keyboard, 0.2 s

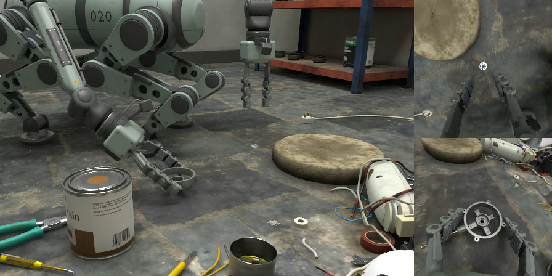R -62 329 748, 77 64 -4, -5 0 -100, 90. L 139 229 1056, 2 100 -5, -93 0 -37, 46. Camera 361, 0 31 95, 100 -1 0

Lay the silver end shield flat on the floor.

R> a1 f11 w3 x9
